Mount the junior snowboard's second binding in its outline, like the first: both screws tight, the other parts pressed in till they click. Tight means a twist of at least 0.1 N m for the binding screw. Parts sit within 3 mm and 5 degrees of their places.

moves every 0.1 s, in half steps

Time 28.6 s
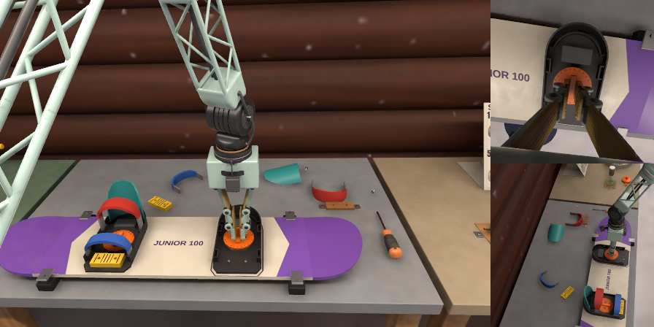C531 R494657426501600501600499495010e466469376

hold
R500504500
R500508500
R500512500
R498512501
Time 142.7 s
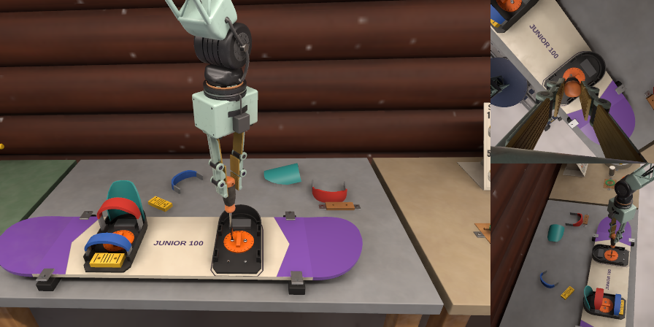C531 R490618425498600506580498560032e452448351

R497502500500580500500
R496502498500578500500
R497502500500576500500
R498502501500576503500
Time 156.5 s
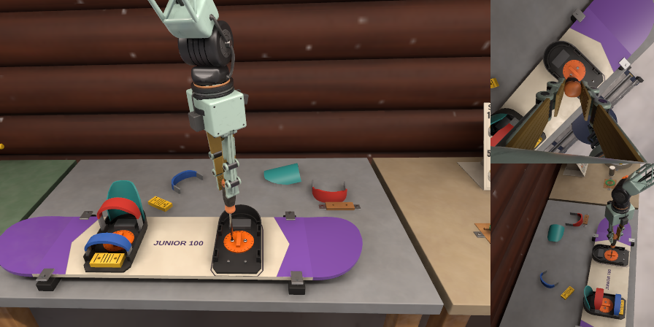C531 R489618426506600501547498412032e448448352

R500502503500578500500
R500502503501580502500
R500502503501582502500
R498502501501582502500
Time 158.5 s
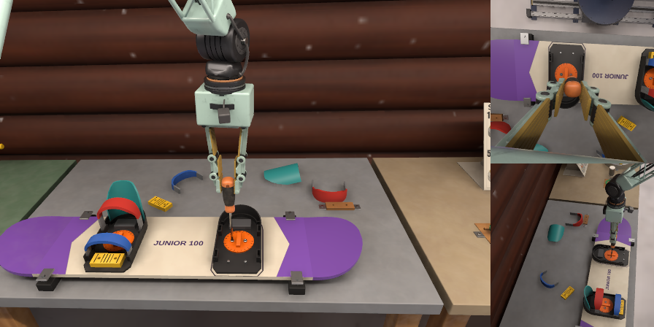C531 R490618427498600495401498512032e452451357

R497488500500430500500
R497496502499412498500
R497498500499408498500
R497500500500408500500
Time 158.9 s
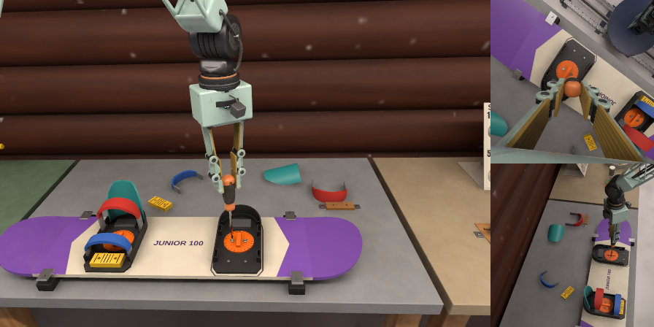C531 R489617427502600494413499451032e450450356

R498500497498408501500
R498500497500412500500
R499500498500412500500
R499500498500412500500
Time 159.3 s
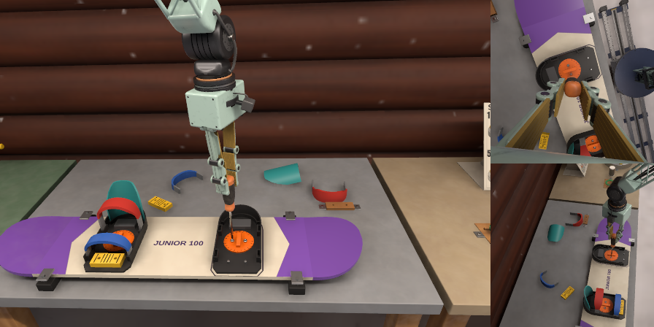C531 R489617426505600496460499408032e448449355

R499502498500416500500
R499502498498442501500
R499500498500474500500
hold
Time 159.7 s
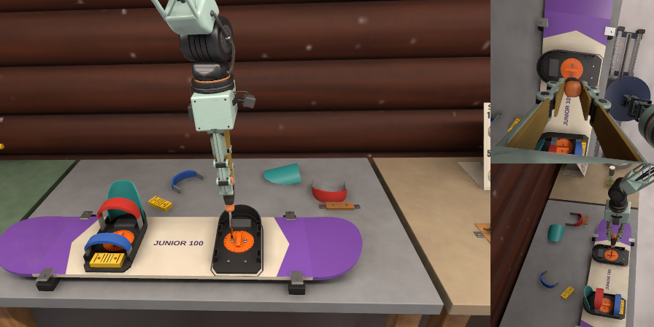C531 R489617426506600498493498400032e448448354

R500498500500500500500
hold
hold
R502500499
R502502499
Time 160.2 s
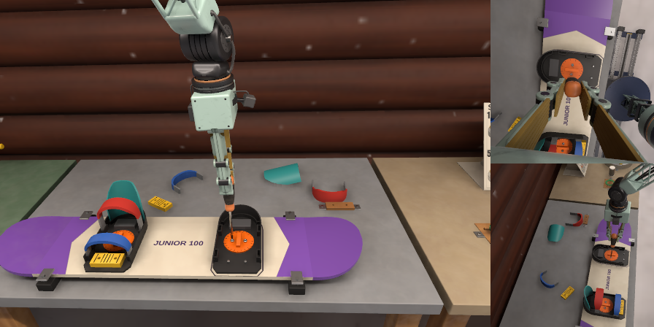C531 R489617426506600498493498400032e448448354

R502506499
R500510500
R500508500500526500500
R501502502500560500500
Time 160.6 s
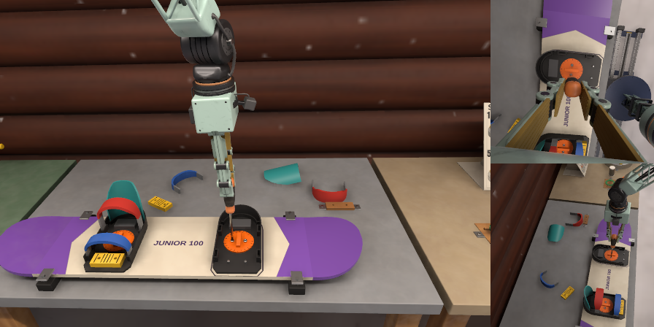C531 R489618426505600498487498401032e449449355

R501500502500582500500
R501500502500588500500
R501500502502590499500
R501500502500592500500
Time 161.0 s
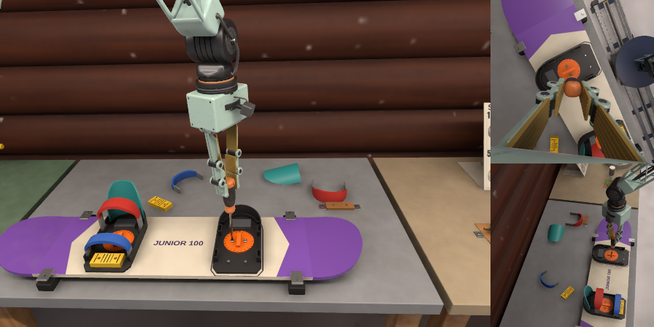C531 R489618426503600495434498425032e450450356

R502500503500584500500
R500500500502552499500
hold
R500500500500506500500
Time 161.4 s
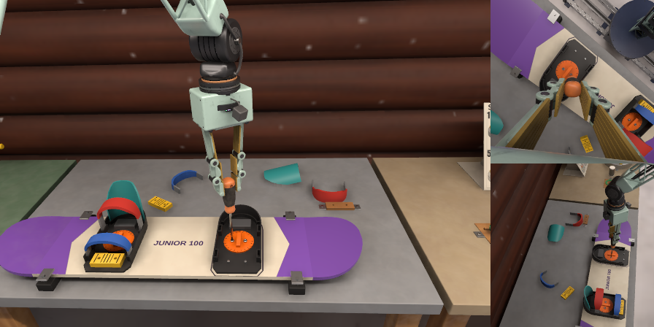C531 R489619427501600495411499454032e451451357

R501500502500506500500
hold
hold
R502500499500530500500
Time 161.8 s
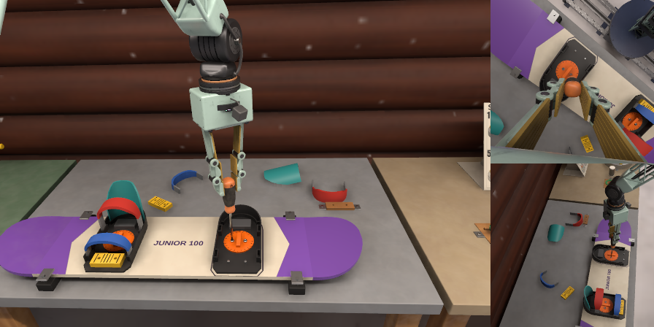C531 R489619427501600494411499455032e451451357

R503500500500552500500
R503500500500562500500
R503500500500560500500
R500500500499542498500
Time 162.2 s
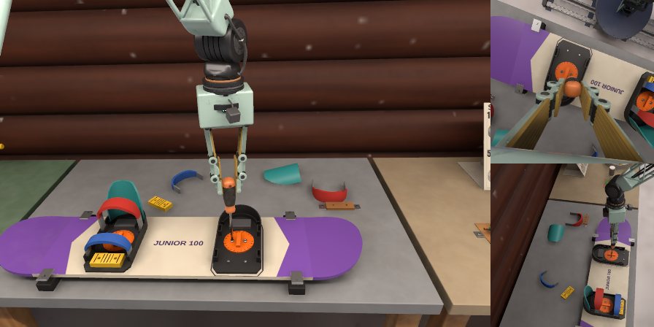C531 R490619427499600494401498489032e452451357

hold
hold
R500500500500508500500
hold
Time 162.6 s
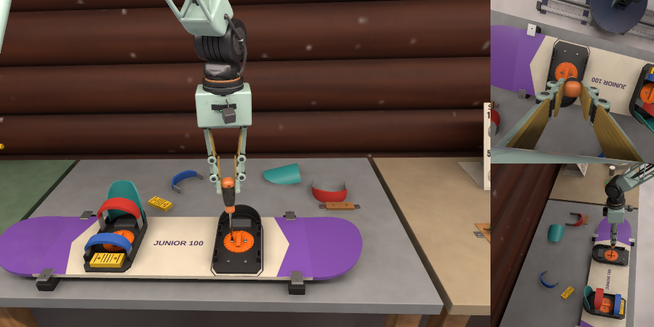C531 R490619427499600494400499496032e452451357

R500500500500506500500
R500500500500510500500
R502500499500534500500
R503500500500558500500
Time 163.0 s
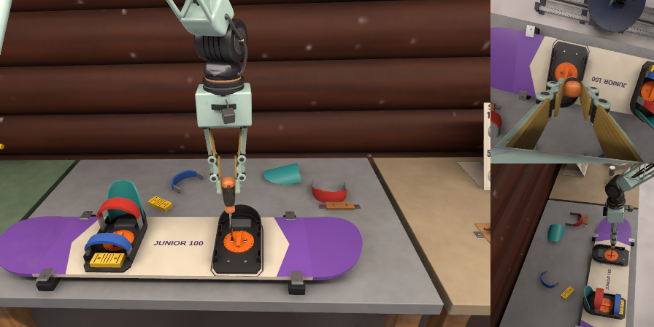C531 R490619427498600495400498503032e452451357

R503500500500550500500
hold
hold
R500500500499508498500
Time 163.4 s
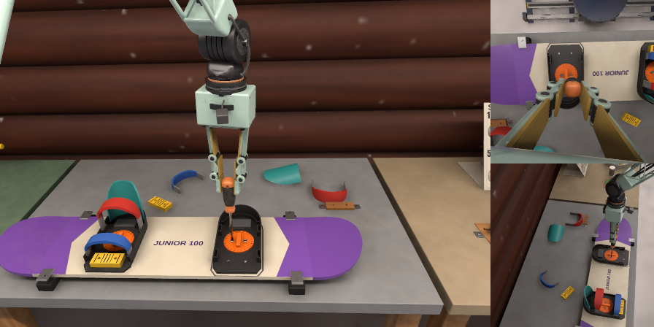C531 R490619427497600495402498522032e453451357

R500500500
hold
R499498498
R500486500500500500500
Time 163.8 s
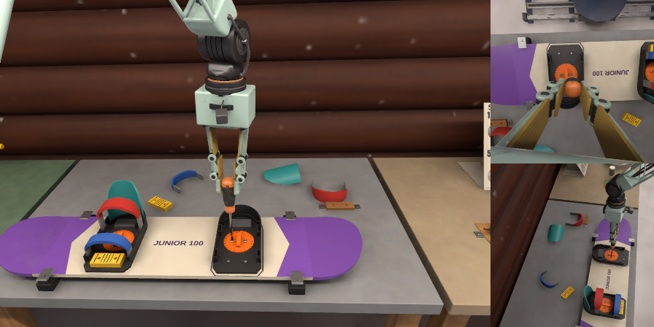C531 R490619427497600495403498522032e453451357

R503470500500492500500
R522446499503492508500
R542444496508496514500
R567466492514500525500
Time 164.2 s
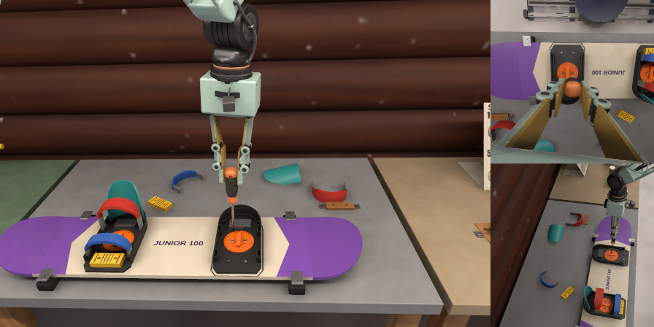C531 R494610427494600497402494519032e454449352

R580492492519500531500
R591510494522498531500
R591516494527498529500
R592520492532500526500
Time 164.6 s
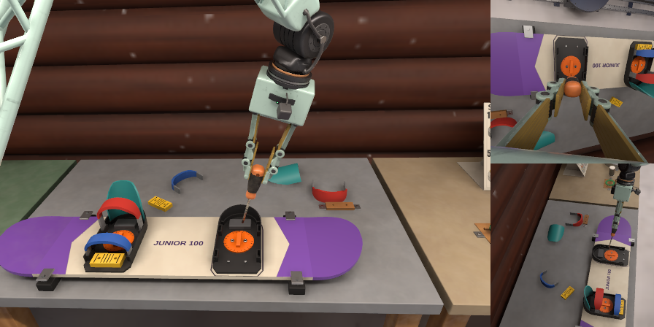C531 R511610425472595511406470515032e473454349

R594524491538502524500
R597528491543502523500
R600532492547504519500
R608540490552506515500
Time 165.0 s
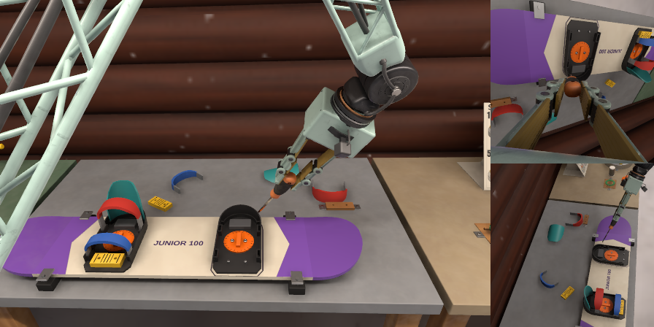C531 R530615424457582537412452504032e497465343

R613548489559508511500
R618554490564512504500
R617560491564516499500
R614564491561520491500
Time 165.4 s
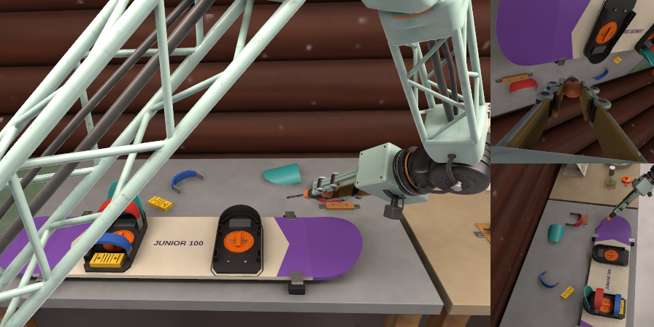C531 R554625422456558569415449487032e525484334

R613570489556526485500
R610574489553530477500
R608580490548532471500
R607584491540534467500
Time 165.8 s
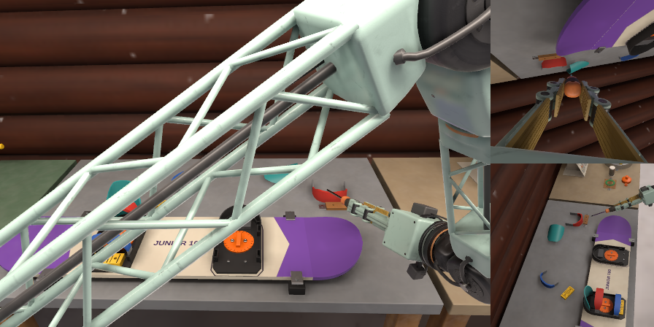C531 R577639420476532592406468486032e546508326

R604586491532536463500
R597588491525536461500
R584592494519534463500
R558592496512526473500
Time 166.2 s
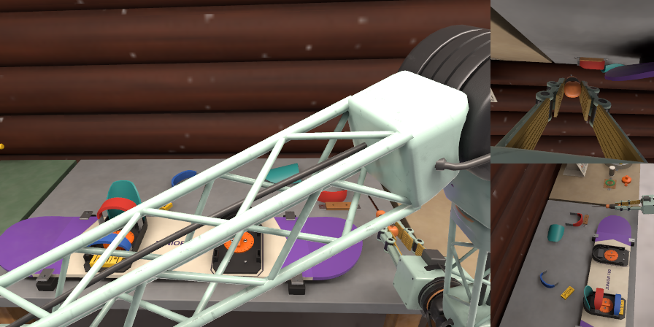C531 R597657419502515599400494503032e559532325

R528588497505516486500
R504572499
R497550502497502500518
R497526502498494501500
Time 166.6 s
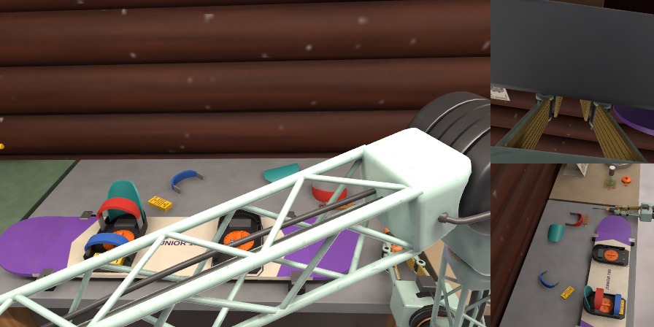C531 R601671418510512599400500510032e564547326

R498510501
hold
hold
hold
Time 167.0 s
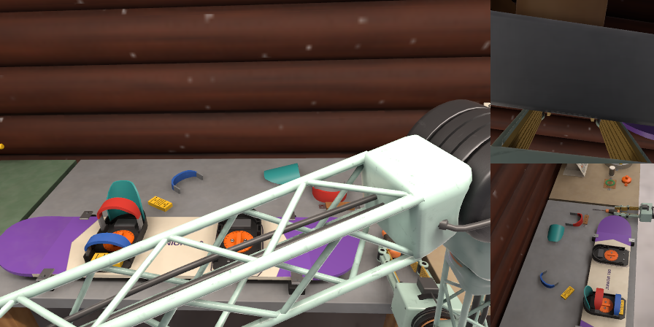C531 R601673418507512599400500507050e564549326

hold
R500498500
R500480500
R500456500
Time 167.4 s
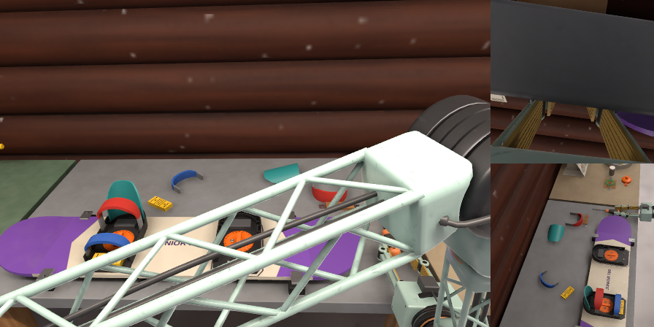C531 R601670418507512599400500507050e564548326

R500422500
R496398501499498498506
R474390509496490491500
R447400520491480484500
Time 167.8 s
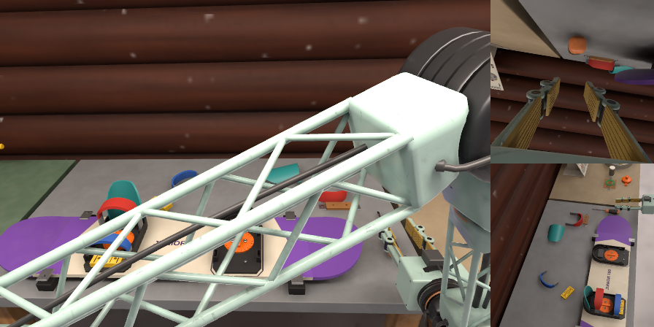C531 R598650419505514599400504504056e558530325

R414430536487466473500
R387456544484454462500
R376478549483448458500
R375484548483446455500
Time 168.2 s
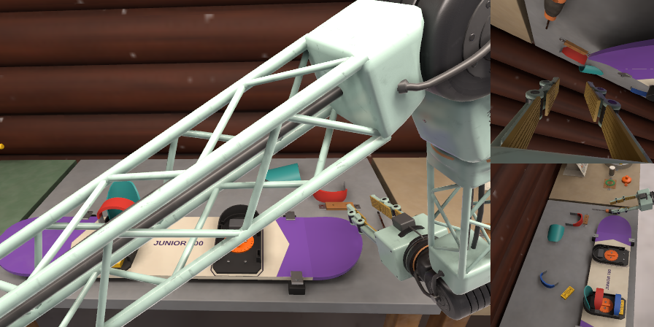C531 R576641428482527595408528474056e547512330

R378490545486444455500
R380492544486442455500
R384494543489442456500
R386496542492442456500
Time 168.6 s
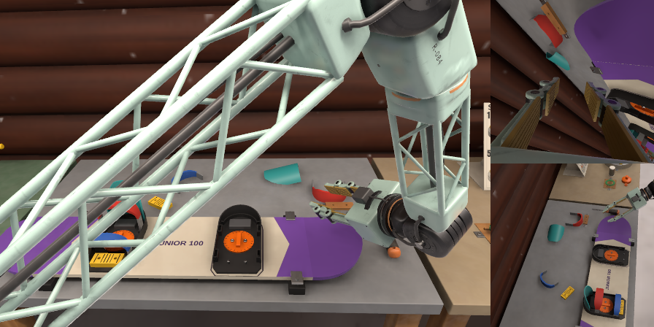C531 R551640437460544580437551441056e535501341

R390500541493442458500
R393500541494442456500
R393500541496442458500
R396502539497442460500
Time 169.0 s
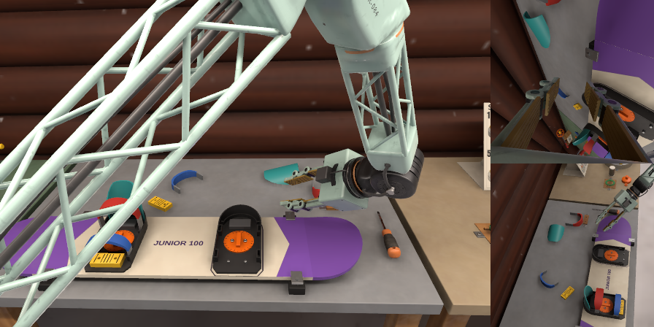C531 R529640445448560560483562423056e521492354

R400506537500440460500
R400506537501440462500
R400508537502440463500
R401508538502440463500
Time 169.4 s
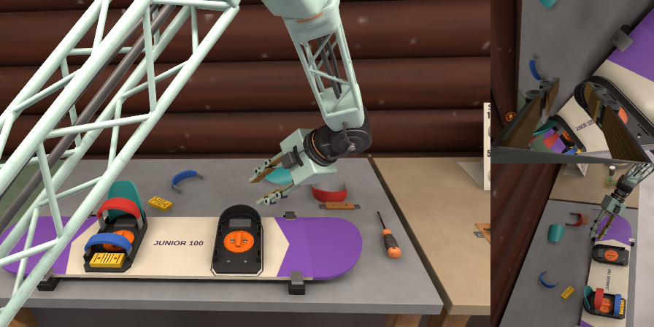C531 R512641451445573541526562426056e505486367

R402510537503440465500
R402512537504440466500
R406514535506440468500
R404514536507438470500
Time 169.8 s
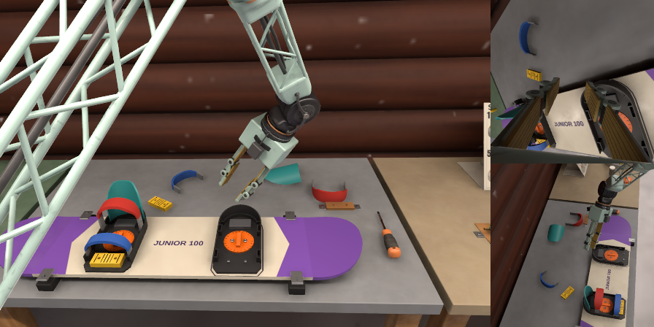C531 R489644460453586519573550453056e486482380

R405516537508438471500
R407518536508438471500
R406520535508438471500
R406520535508438474500
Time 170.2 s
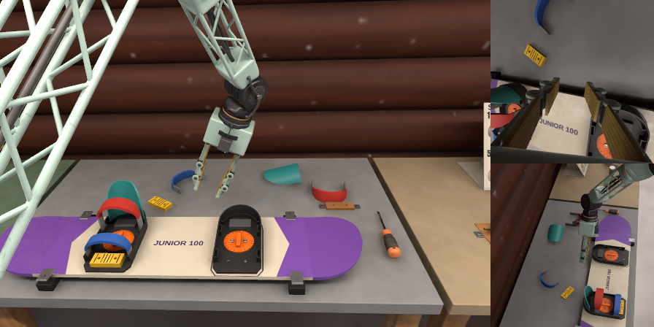C531 R470647467466594505594535494056e467481390

R407524536509438476500
R405526537509436476500
R404526536509436476500
R405526537509436478500
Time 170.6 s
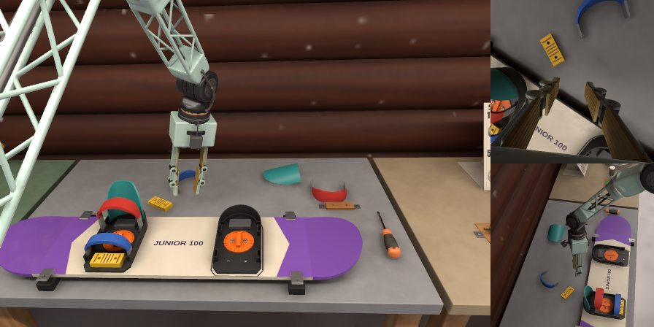C531 R450653475481598498590518540056e448482399

R407528536509436478500
R408530535508436481500
R414530533508442484500
R426528529507450487500
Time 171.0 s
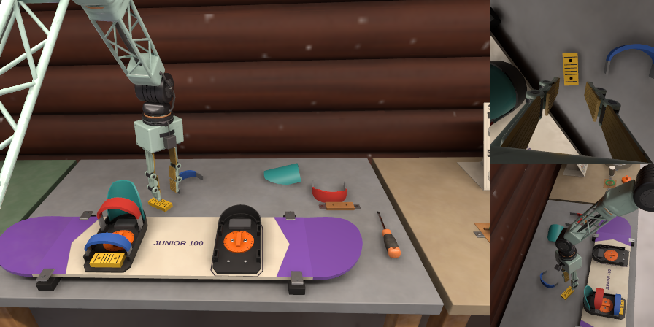C531 R432659482495600498566505575056e429485406

R446522521507464490500
R463514514505476494500
R483506508503488498500
hold
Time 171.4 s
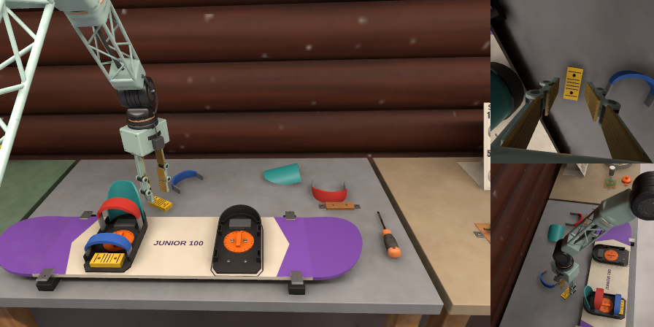C531 R425662484501600500553500585056e420487408

hold
R502500499
R500504500
R502522499500502500500
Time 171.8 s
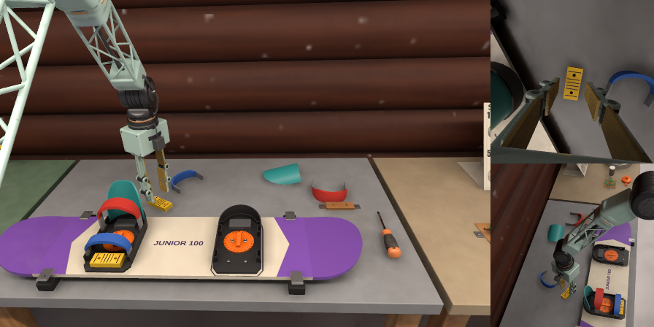C531 R425662484500600500553500585056e421487408

R504540499500504500500
R504546499
R503536500
R500518500
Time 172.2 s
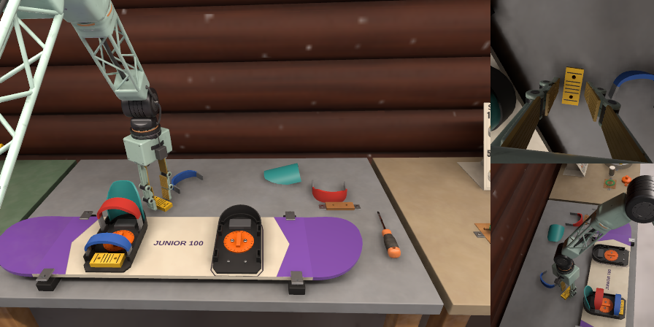C531 R426670484500600500555500584056e421492412

R500508500
hold
R500500500500500500468
hold
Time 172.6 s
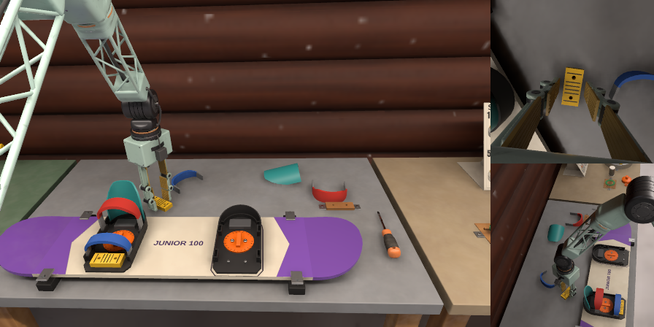C531 R426671484500600500555500584048e421493412

hold
hold
hold
hold
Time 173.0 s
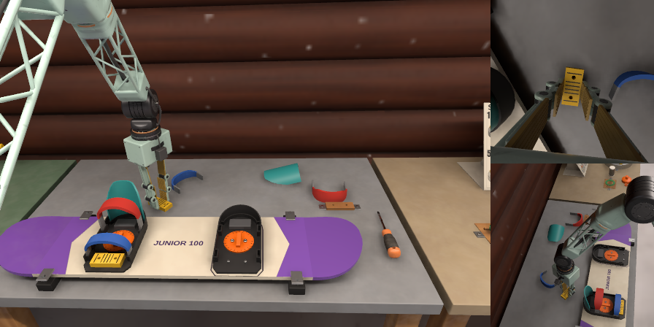C531 R426670484500600500555500584034e421493412

R500498500
R500488500
R500474500
R500458500
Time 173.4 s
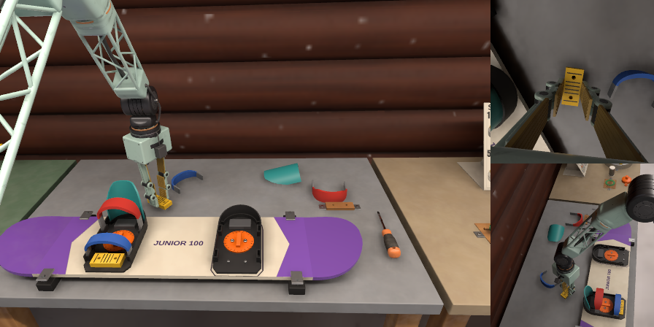C531 R426667484500600500555500584034e421491411

R500448500
R500452500
R500464500
R500480500
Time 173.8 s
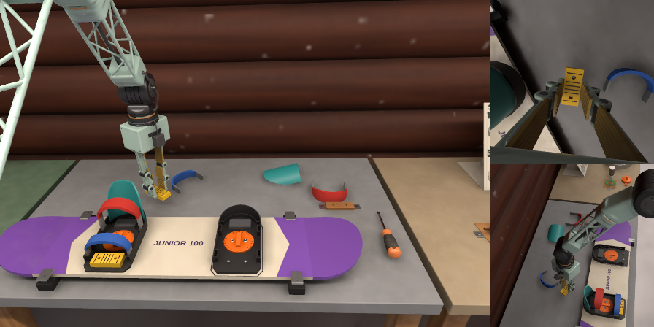C531 R426658484500600500555500584034e421485406

hold
hold
hold
R513496487500498500500
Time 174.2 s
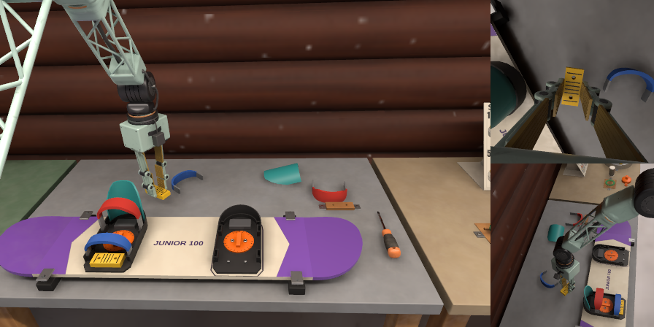C531 R426658484500600500555500584034e421485406

R525490471500494500500
R545480448501488502500
R559474429498482501500
R574472413497480500500
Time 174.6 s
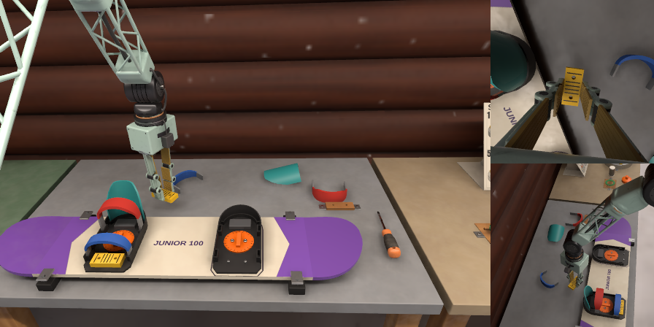C531 R436654472499600501546499589034e426479400

R582472407497478500500
R586474402497478500500
R586476402494480499500
R586482402494480499500
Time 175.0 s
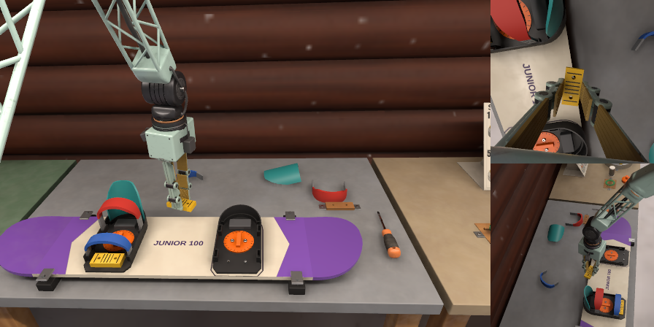C531 R454649452499600501532499595034e437468387

R586484402495480496500
R586488399496480498500
R586490402496482498500
R587496400496484498500
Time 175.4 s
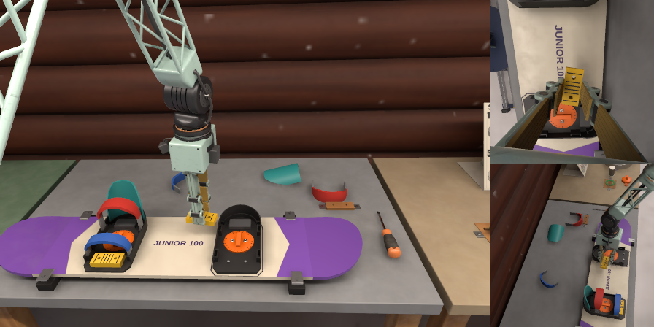C531 R471647432498600501519499598034e448462376

R587498400496484498500
R586502399498484497500
R583506404496484495500
R569520419495488496500
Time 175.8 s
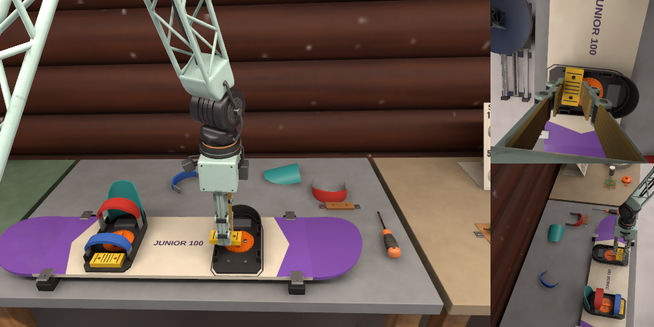C531 R489647412499600502508498600034e460458365

R552534443495492496500
R527548469
R510546490
R500530500
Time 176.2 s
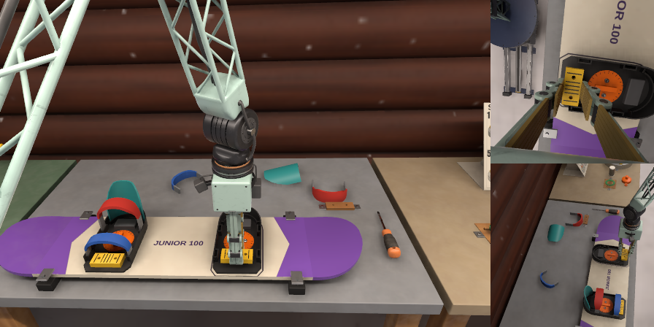C531 R494655406499600500506500600034e468463367

R500510503
hold
hold
R500506500
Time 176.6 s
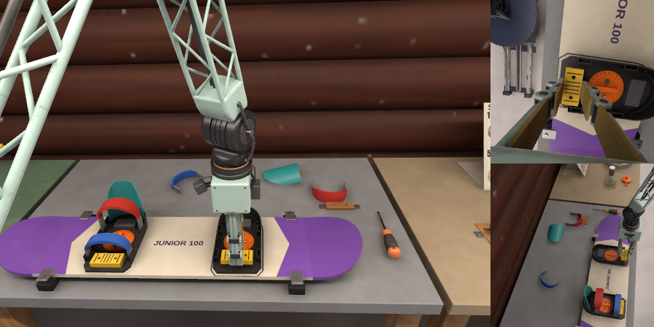C531 R494656407500600500505500600034e468463368

R500512500
R500516500500498500500
R500514500
R500510500
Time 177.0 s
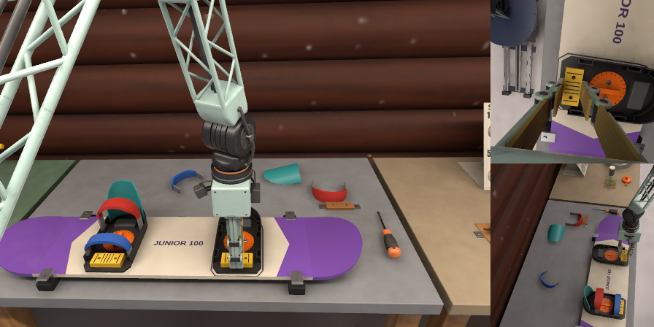C531 R494659406500600500505500600034e470465370

R501506502
R500500500501500502500
R500500500
hold
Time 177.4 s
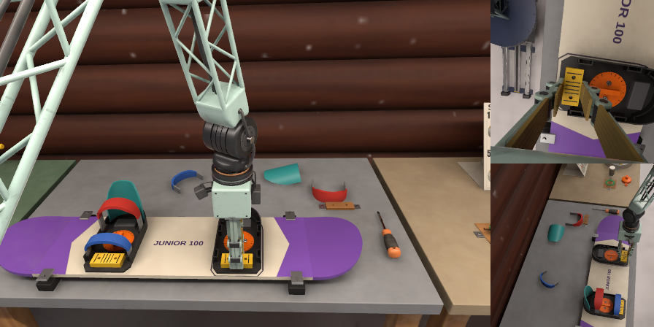C531 R494660406499600500505500600034e470466370

hold
R500508500
R500514500
R500520500
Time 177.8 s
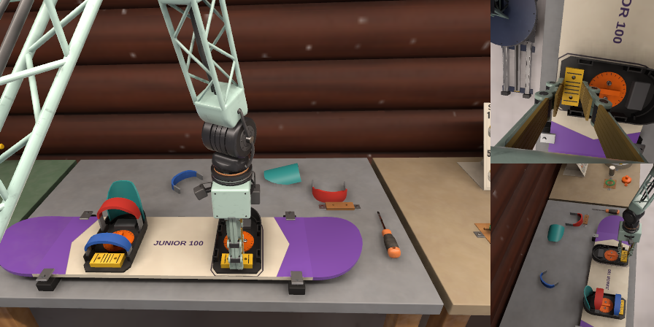C531 R494660407500600500504500600034e470466370

R500526500
R500530500
R501532502500500500500
R501534502
